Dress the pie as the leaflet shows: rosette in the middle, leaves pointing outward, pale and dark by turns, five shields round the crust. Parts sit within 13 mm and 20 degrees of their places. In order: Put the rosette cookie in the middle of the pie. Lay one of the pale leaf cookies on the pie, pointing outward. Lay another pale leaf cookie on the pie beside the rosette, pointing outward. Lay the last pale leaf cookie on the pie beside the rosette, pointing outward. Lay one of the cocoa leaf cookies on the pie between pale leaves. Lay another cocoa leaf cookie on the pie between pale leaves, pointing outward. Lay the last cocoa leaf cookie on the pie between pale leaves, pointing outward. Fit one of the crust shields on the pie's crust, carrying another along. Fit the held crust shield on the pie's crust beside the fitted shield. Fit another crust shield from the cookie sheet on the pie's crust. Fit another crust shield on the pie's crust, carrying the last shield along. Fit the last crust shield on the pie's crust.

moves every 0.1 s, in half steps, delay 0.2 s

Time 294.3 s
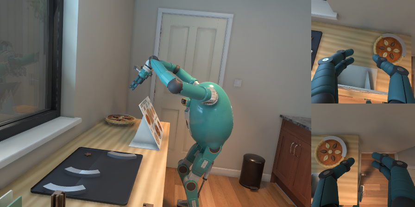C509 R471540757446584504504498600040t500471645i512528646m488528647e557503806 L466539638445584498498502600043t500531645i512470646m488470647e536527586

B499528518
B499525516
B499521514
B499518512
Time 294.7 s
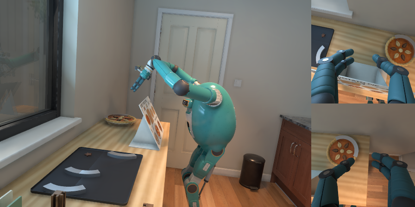C509 R468540735445584500498498600040t500471645i512528646m488528647e550503788 L470539615446584494492502600043t500531645i512470646m488470647e543527568

B499515510
B500512507
B500508505
hold
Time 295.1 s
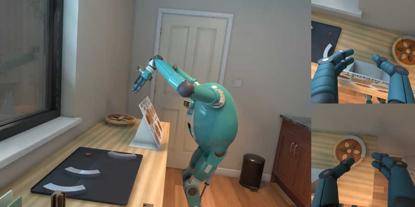C509 R467540721446584498494498600040t500471645i512528646m488528647e547503778 L473539601446584492488502599043t500531645i512470646m488470647e548527557

B500502501
B502504503
B503508506
B504512508
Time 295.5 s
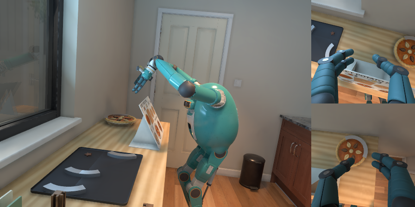C509 R466540717446584498493498600040t500471645i512528646m488528647e546503775 L474539598446584492487502599043t500531645i512470646m488470647e549527554

B505517511
B506521513
B507523515
B508526517
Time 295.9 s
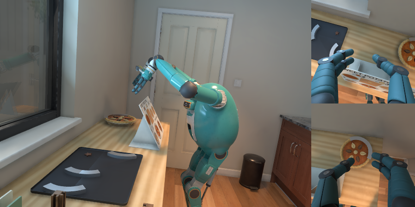C509 R463540707446584496490498600040t500471645i512528646m488528647e542503768 L475539588446584490484502599043t500531645i512470646m488470647e551527547

B509529520
B510532521
B511534523
B511535524
